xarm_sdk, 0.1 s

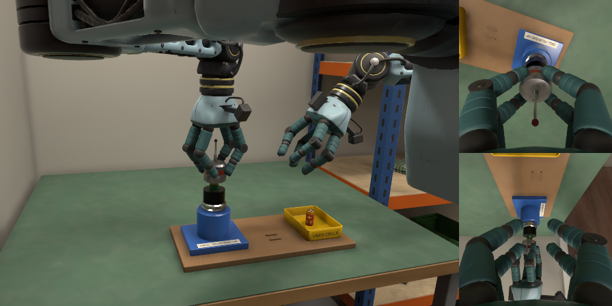R 476 -26 171, 7 65 -76, -99 10 0, 29, tips 19 -23 131, 19 23 131, -19 23 131, -19 -23 131. L 511 125 158, 0 0 -100, -16 99 0, 15, tips 20 15 129, 19 -16 130, -19 -16 129, -19 16 129. Base. Camera -88 381 358, 87 -41 -26, -42 -91 3
right.set_servo_cartesian([475.6, -26.3, 170.5, -179.9, 40.5, -95.8])
right.set_gripper_position(222)
right.move_thumb(18.6, -22.8, 131.0)
right.move_index(18.6, 22.7, 130.9)
right.move_middle(-18.6, 22.9, 130.9)
right.move_ring(-18.6, -23.2, 130.7)
left.set_servo_cartesian([511.4, 124.7, 157.8, -179.9, -0.1, -170.9])
left.set_gripper_position(111)
left.move_thumb(20.1, 14.9, 128.8)
left.move_index(18.6, -15.9, 129.5)
left.move_middle(-18.6, -15.6, 129.1)
left.move_ring(-18.6, 16.2, 129.1)
base.move(0.0, 0.0, 0.0)

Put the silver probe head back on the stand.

right.set_servo_cartesian([475.4, -26.3, 170.6, -179.8, 40.5, -95.7])
right.move_thumb(18.6, -22.7, 131.0)
right.move_index(18.6, 22.7, 130.8)
right.move_middle(-18.6, 23.0, 131.0)
right.move_ring(-18.6, -23.7, 130.5)
left.set_servo_cartesian([511.5, 123.5, 151.3, -179.9, -0.1, -171.0])
left.set_gripper_position(1)
left.move_thumb(18.7, -2.2, 120.5)
left.move_index(18.6, 13.3, 113.5)
left.move_middle(-18.6, 12.1, 114.2)
left.move_ring(-18.6, -11.9, 114.0)
base.move(-0.1, 0.1, 0.0)
